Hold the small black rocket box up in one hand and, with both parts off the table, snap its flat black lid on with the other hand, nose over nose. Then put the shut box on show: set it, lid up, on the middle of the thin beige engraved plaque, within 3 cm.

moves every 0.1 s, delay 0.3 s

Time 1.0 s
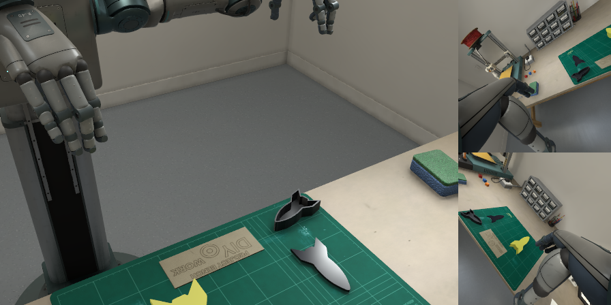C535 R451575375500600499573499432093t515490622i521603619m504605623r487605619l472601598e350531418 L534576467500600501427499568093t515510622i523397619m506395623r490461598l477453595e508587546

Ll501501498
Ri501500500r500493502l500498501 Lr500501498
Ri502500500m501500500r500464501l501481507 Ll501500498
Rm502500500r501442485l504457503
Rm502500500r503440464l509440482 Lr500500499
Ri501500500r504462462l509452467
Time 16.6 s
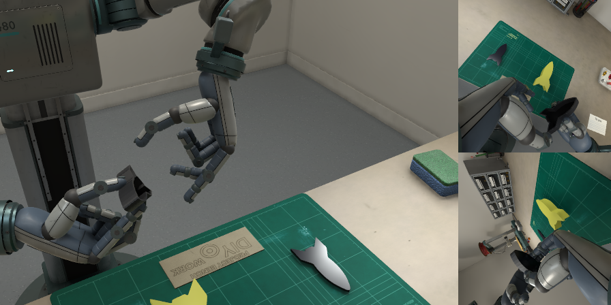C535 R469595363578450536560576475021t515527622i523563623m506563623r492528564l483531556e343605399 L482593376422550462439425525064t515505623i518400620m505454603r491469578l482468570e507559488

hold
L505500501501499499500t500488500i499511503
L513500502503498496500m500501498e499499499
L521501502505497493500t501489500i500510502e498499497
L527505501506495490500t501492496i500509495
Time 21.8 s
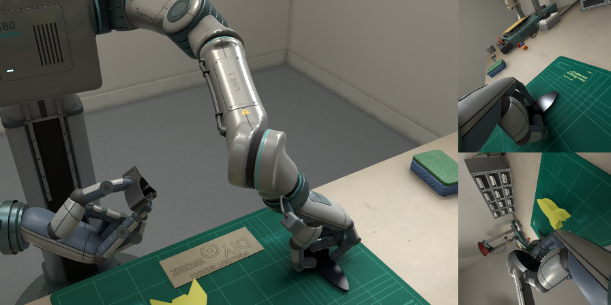C535 R470596363578450537560575473021t516527622i525564623m506564623r492528564l483531556e344605399 L536637376501599489406497466010t517473604i518434606m506464587r491469578l482468570e485575455

L500502500t500496499i500504499m500502496r500501496l502501496
Lm500502496r500501496l502500496
Li500504499m500501496r500501496l501500496
Lm500501496r500501496l501501496
Lm500501496r500501496l500500497
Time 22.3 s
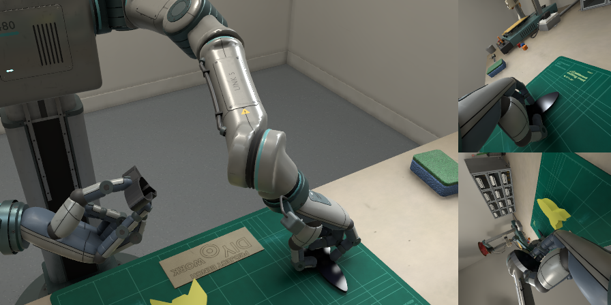C535 R470596363578450537560575473021t516527622i525564623m506564623r492528564l483531556e344605399 L536637376501599488406497466007t518472604i518435604m506466582r492470574l483469565e485575455

L500502500m500501496r500501496
L500499500
L500496500m500500497r500500497l501500499
L500492500
Rt503527489m499492497 L500490500
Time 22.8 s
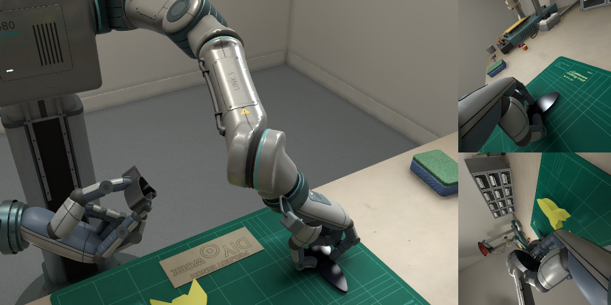C535 R470596363578450537560575473021t516527622i525564623m506564623r492528564l483531556e344605399 L536637376502599488406497466005t517472605i518435604m507468576r492471569l483469560e485575455

L500492500
L500495500
hold
L500499500
hold
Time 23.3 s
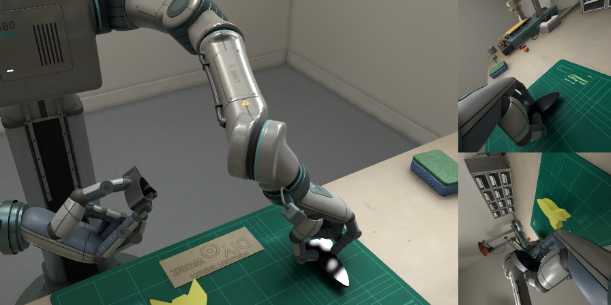C535 R470596363578450537560575473021t515527622i525564623m506564623r492528564l483531556e344605399 L536634376501599489406497466005t518471604i518434605m507468573r492471567l484469559e485573456

hold
L500499500t500498499i501507497r500499498l500500501
L500498500t500495498i502509495
L499493500499500500500t500494497i502510494m500500498r500500497l501500500
L498488500498500501500t500492497i502512494l501500499
L495481501496502504500m500500498r499500497
L492475501494504507500
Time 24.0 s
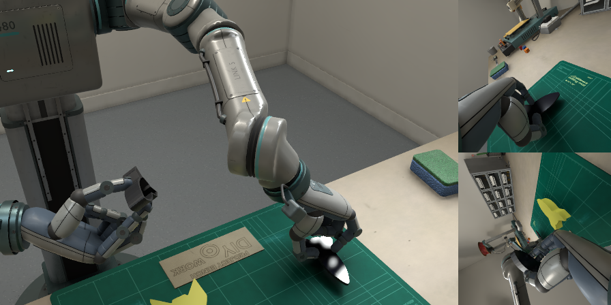C535 R470596363578450537560575473021t515527622i525564623m506564623r492528564l483531556e344605399 L536632376501599488406497466005t518471604i518435605m507468573r492471566l483469559e486571456

L487470501492505509500
L481469501490505511500e518480527
L477470501489506512500
L476472501489507512500t501490495i502510495m500500499r500500498
L475474500488507513500
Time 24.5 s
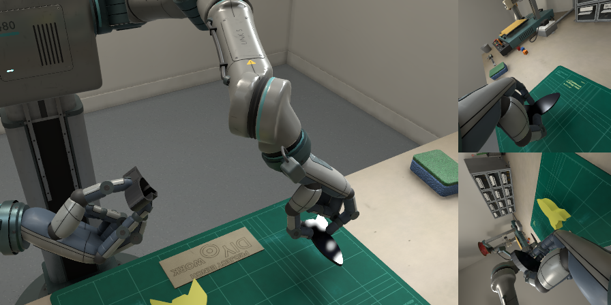C535 R470596363578450537560575473021t515527622i525564623m506564623r492528564l483531556e344605399 L532621376491598480405486471005t517472605i518436605m507468571r492471565l483469557e491562463

L474476500488507513500
L474478500488507513500
L473480500488507513500
L472481499489506513500e511504519
L470481498489507513500e510506516
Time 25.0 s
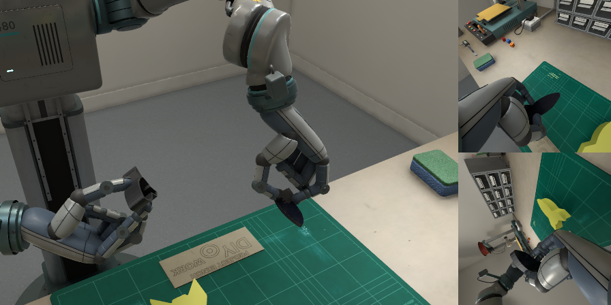C535 R470596363578450537560575473021t515527622i525564623m506564623r492528564l483531556e344605399 L518606375466586461409459489005t518471605i518436605m507468570r492471564l483469557e499555478

L469483497488507513500e509506515
L466483497488506513500e508506513
Rt505527489 L466485496489506512500
L468488495491506510500
L472493494494504507500
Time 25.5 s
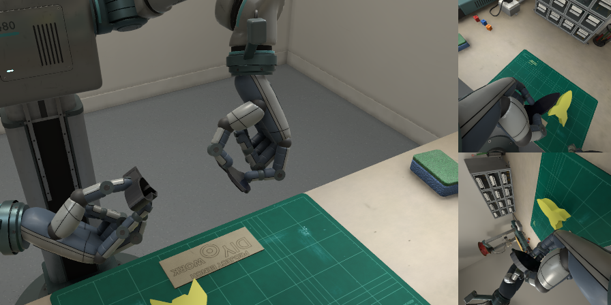C535 R470596363578450537560575473021t515527622i525564623m506564623r492528564l483531556e344605399 L498593374440562449424437514005t518471605i518436605m507468570r492471564l483469557e506557489

L479498494497502504500
L488500496
L494501498
L498501499
hold
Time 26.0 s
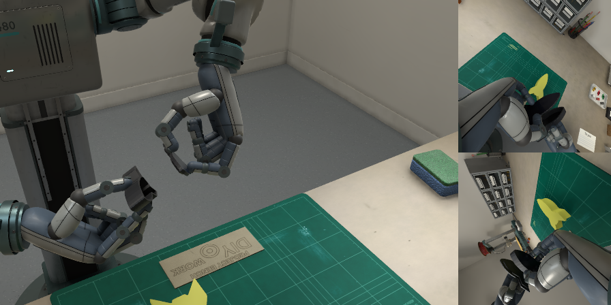C535 R470596363578450537560575473021t516527622i525564623m506564623r492528564l483531556e344605399 L484588371429547447434430526005t518471605i518436605m507468570r492471564l483469557e506557490

hold
L497504498501503505500
L493508495503505509500
L491509494502504507500
L489509494e499505493
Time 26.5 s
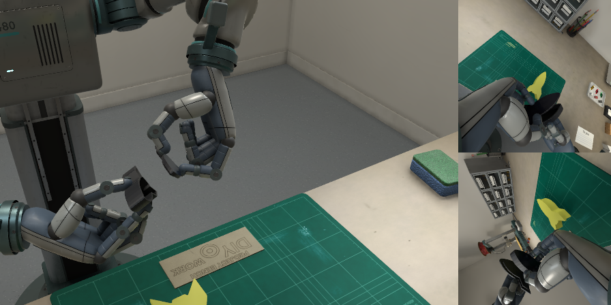C535 R470596363578450537560575473021t516527622i525564623m506564623r492528564l483531556e344605399 L482588370428546448435429527005t518471605i518436605m507468570r492471564l483469557e506557489

L490506496500500500500e499503495
L492504497e499502496
L494503498
L496503498
L497503499
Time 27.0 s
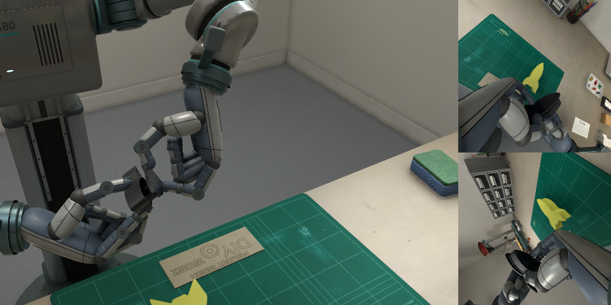C535 R470596363578450537560575473021t516527622i525564623m506564623r492528564l483531556e344605399 L476593368422541453442423528005t518471605i518436605m507468570r492471564l483469557e505560484

L497502499
L497501499
Rt504530487i497482495m500491497
Rt505533485i496480494m500489496
Rt505536482i496478493m499487495
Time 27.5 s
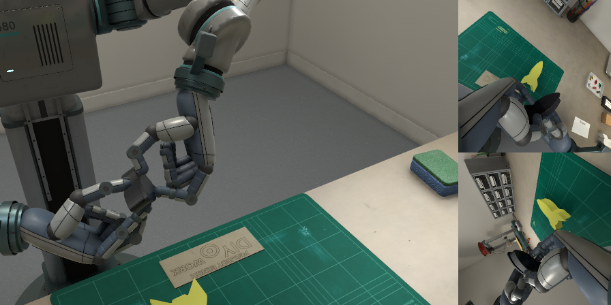C535 R470596363579450537560575473021t516527622i525564623m506564623r492528564l483531556e344605399 L475594367423542452442424528005t518471605i518436605m507468570r492471564l483469557e505560484

Lt500489494i502512494l500500501
L497501499t501484491i503516490
Rt505536483 L495502498t501483491i503517490
L493503497l501500500
L491504496
L490504496
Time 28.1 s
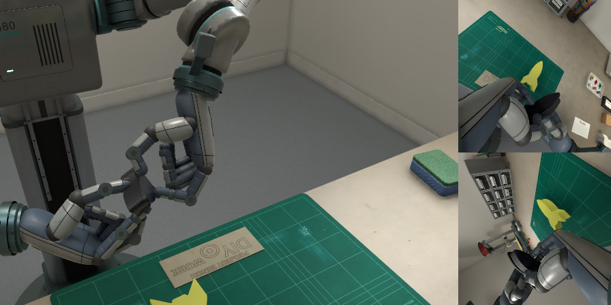C535 R470596362579450537560575473021t515528622i525563623m506564623r492528564l483531556e344605399 L474595367423542452442424528005t518471605i520435605m507468570r492471564l483469557e505560484

Rt509536483m499485494 L488505496
L487505495t503482491i495518489
L486506495
Rt506535483i496480494m499483492 Lt503482491i497518491
L488505498
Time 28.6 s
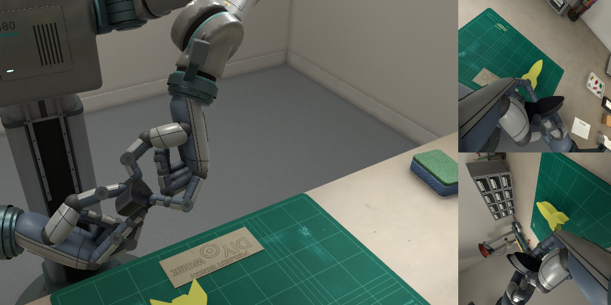C535 R469597361579450536560575472021t513527622i525563623m506564623r492528564l483531556e343605399 L473596366423541451442424527005t516471605i524435605m507468570r492471564l483469557e504560483

hold
hold
L495501499t503484492i502517491
L500498501t503485493i501516492
L504496503t503486493i502515493
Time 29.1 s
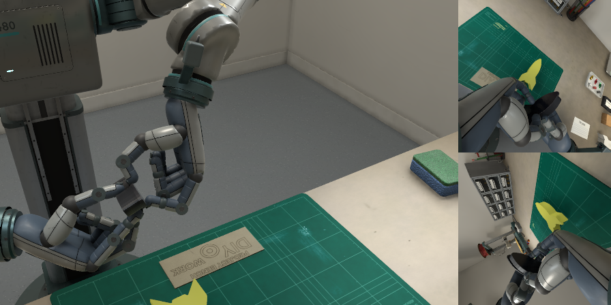C535 R468597361579451536560575473021t514525622i525560622m506561621r492528564l483531556e343605399 L472596365423542451441424528005t516471604i520435604m507468570r492471564l483469557e504560482

L506496504t503486494i503514494
L505496503t503487494
L504497501
L503498500i501513493
hold
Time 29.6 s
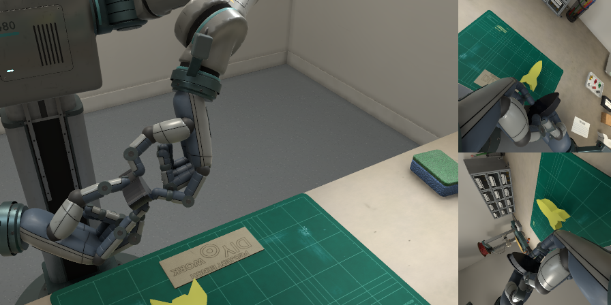C535 R470596363579450537560575473021t514525622i525560622m506561622r492528564l483531556e344605399 L474594367422542452442424528005t516471605i519435605m507468570r492471564l483469557e505560484

hold
Lt502488494
Lt502491495i502510495
Lt501497499i501503499r500500499
Lt500501500i500499500r500500501l500500501
Lt500504501i499497500r499500500l499500500
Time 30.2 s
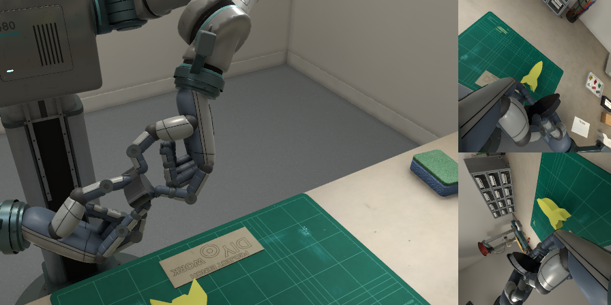C535 R470596363578450537560575474021t514525622i525560622m506561622r492528564l483531556e344605399 L475594367422541453442424528005t516471605i518435605m507468570r492471564l483469557e505560484

Rt505535485i496485495m499487493 Lt499506500i499494500r500500499l501500500
Rt505528490i497489497m499490495 Lt500506500i499491500m500499508r500499506l500500506
Rt506528490 Li499494500m500498509r500499507l500500505
Lt501501499m500498509r499499505l500499509
Ri498488496 L500500501m500497508r499498508l500498507
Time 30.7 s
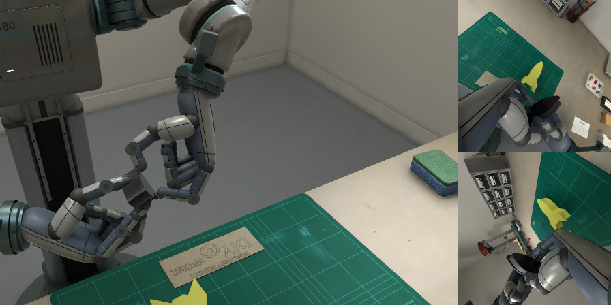C535 R470596363578450537560575473021t512525622i524561623m506562622r492528564l483531556e344605399 L475594367422541452442424528014t515477606i517429606m507467572r492471566l483470558e505560484

L503499503500501500500m500498507l500499507
L507498506500503499500m499499506r500499504l500499505
Ri497485496m499488495 L512497512501505499500m499499502r500500502e506507508
L515498518501506499500m500499502r500500501l500499502
L513499518501506499500
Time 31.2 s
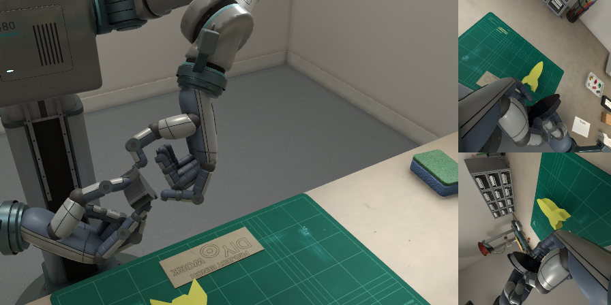C535 R470596363578450537560575473021t514526622i524563623m506563622r492528564l483531556e344605399 L476593368422542454442424529018t516478605i517426606m507464585r491469577l482468569e505560485

L508500514501505500500m500500501
L503501508501503500500
L501501504
Rt503527491
hold
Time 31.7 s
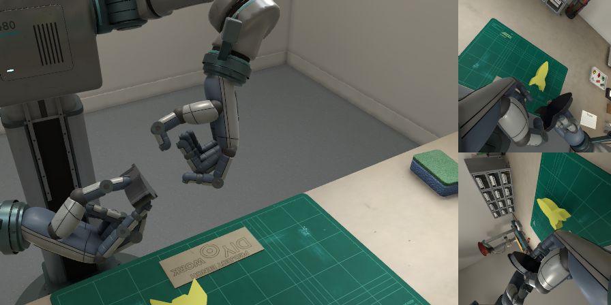C535 R470596363578450537560575473021t514526622i523562623m505562622r492528564l483531556e344605399 L482593376418543462444424533018t516478605i517426606m506464587r491469578l482468570e508562490

hold
hold
Lt500500501i500499502m500500501
Lt501505507i499492509m499495509
Rt504528490i499487497 Lt503515513i502482513m498475528
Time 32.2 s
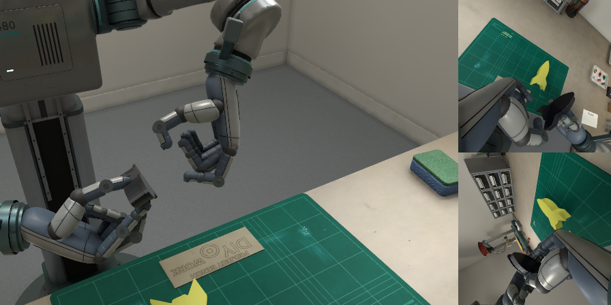C535 R470596363578450537560575473021t513525622i523561623m505562622r492528564l483531556e344605399 L482593377418544462444424533018t516478605i517426606m506464587r491469578l482468570e509562491

Lt499525515i505474510m498456533
Lt496525510i506480505m501445524
Lt499517504i505492501m502459510
Lt499508500i503496499m502473501
hold
Lt499501500i501498500
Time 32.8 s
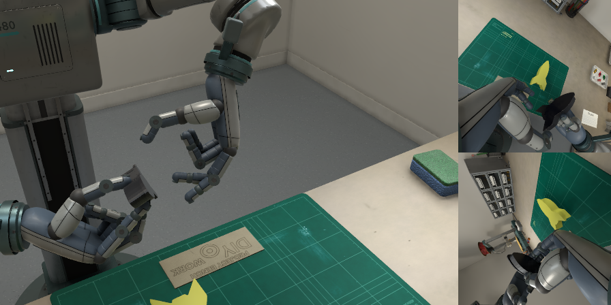C535 R470596363578450537560575473021t513525622i524561623m506562622r492528564l483531556e344605399 L482593377418544462444424533084t515505622i521399620m505413623r491469578l482468570e509562491

L497502499t499494500i500504502m500505500
L491506497499499501500t500494500m500506500
L486509496t500495500
L486509495500499501500t500495500i500504501m500505500
L488507495t500495500i500504501m500505500
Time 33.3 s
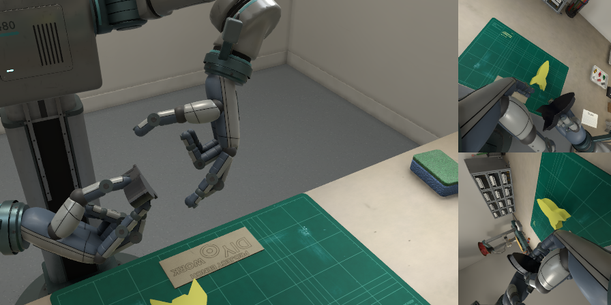C535 R470596363578450537560575473021t513525622i524561623m506562622r492528564l483531556e344605399 L482593377418544462444424533093t515509622i524397619m506397623r491469578l482468570e509562490

L491506496t500495500m500505500
L493504497t500495500m500505500
L495502498t500495500i500501500m500505500
Lm500505500
L499500499t500497500i500510501m500505500
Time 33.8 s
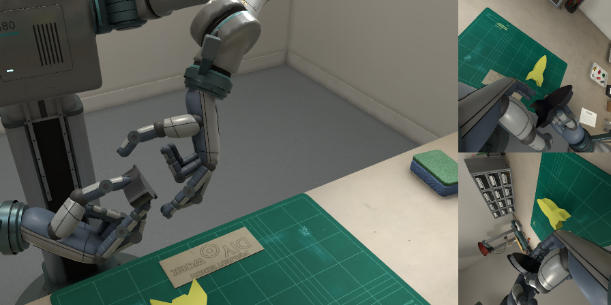C535 R470596363578450537560575473021t513525622i524561623m506562622r492528564l483531556e344605399 L475597374418542461445423532080t515500622i523404621m506406623r491469578l482468570e508562488

L500500500t500497500i500514501m500505500
Li500513501m500505500
Lt500497500i500509501m500505500
Lt500503500i500507500m500505500
Li500505500m500505500
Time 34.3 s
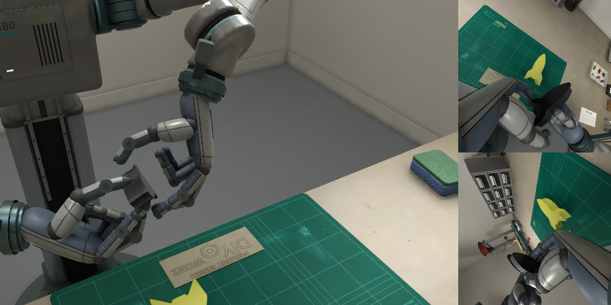C535 R470596363578450537560575473021t513525622i524561623m506562622r492528564l483531556e344605399 L473598374418542461445423532063t515493622i523416622m506414623r491469578l482468570e508562488

Li500505500m500505500
Li500499500m500505500
Lm500505500
Lm500505500
Lm500505500
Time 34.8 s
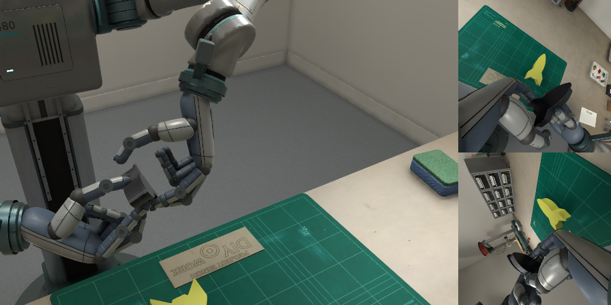C535 R470596363578450537560575473021t513525622i524561623m506562622r492528564l483531556e344605399 L474598374418542461445423532058t515495622i523424623m506421623r491469578l482468570e508562488

Lt500495500i500502500m500502499r500500499
Rt504531488i497486496m500487493 Lt500489500i500506500m500504499r500501496l501501498
Rt504535485i497484495m500485492 Lt500483499i500509499m500507497l502501496
Rt505538483i497483494m499484491 Lt500485498i499508499m500508497r500501496
Ri497482494 Lt501485497i499512498m500512497r500501496l502500496
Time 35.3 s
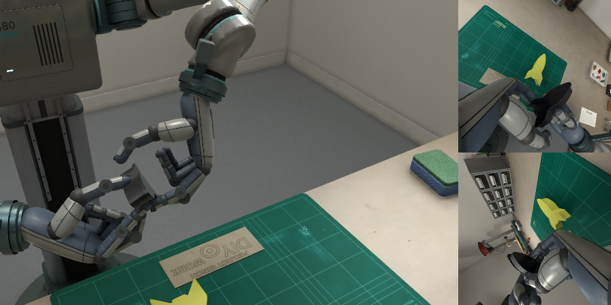C535 R470596363578450537560575473021t514525622i524561623m506561622r492528564l483531556e344605399 L474598374418542461445423532053t516493622i523423623m506426623r491469578l482468570e508562488

Rt502520494i499491498m500492496r500500499 Lr500501496l501501496
Rt500499500i500499500m501499500r500499500 Lt500485497m500511498r500501496l501501496
Rt500497500i500501500m501502500r499500500 Lr500501496l501501496
Rt500496500i500504500m501504500r500500499 Lr500501496l501500496
R499501500t500493499i500513500m501512500r500500503l500500502 L502498501i499510499r500501496
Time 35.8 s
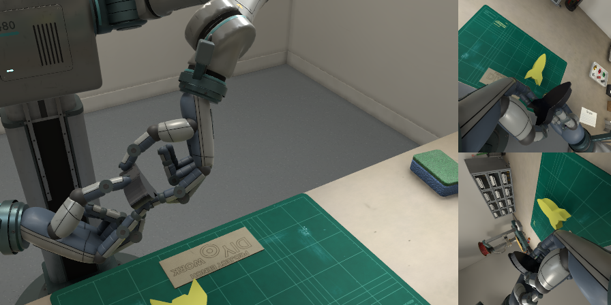C535 R470596363578450537560575473022t514525622i523562623m506561621r492528564l483531556e344605399 L474598374418542461445423532041t516485622i523428623m506430622r492470572l483469563e508562488

R498501499t501491499i500517500m500514501r500500505l500499506 L505496502r500501496
R494503497t501494499i500511499m500511501r499502508l500500506 L510495504499501499500r500500496l500499498
R490505495t501500500l499501509 L515495506499503496500e503503505
R486507494t500503500r500501503l500501505 L518496506500506492500e501502501
R483508492m500501500r500501503 L519500505500508488500r500500497e500501499
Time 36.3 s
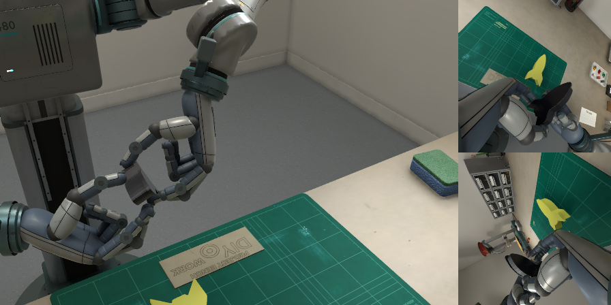C535 R470596363578450537560575473041t514516622i523574623m507572622r492528567l483531558e344605399 L474597374418542461445423532041t516485622i523428623m506430623r492472568l484470559e508562488

R480508490r500501503l500501502 L517502504500510486500e499499499
R479506489r500501503l500501502 L515504504500510485500
R480505490r500501503l500501502 L513505504500510485500
R482504491l500500504 L512507503500511485500
R486503493 L511508502500511485500
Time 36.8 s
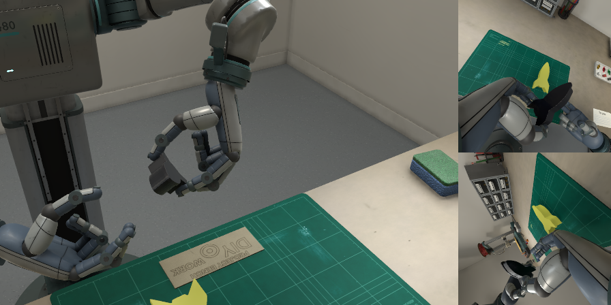C535 R461600359579450537560575473046t515516622i523578622m507578623r492530576l482532566e337607401 L485597378423557472436435542041t516485622i523428623m506430623r492472565l483469556e508562489

R489502494 L511508502500510485500
R493501497 L510509502499510485500
R496501499 L509509502499510485500
L508510502500510485500
L507510502500510485500
